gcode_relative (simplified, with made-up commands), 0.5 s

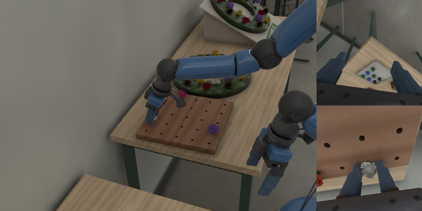R 712 -293 788, 31 -15 -94, 45 89 0, 34. L 454 137 887, 30 0 -95, 0 100 0, 94. Base. Camera 716 800 1618, -2 -81 -58, -99 8 -7

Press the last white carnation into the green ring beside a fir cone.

T1 G91 G1 X-0.4 Y-1.2 Z20.7 A0.0 B0.0 C0.0 S24.2
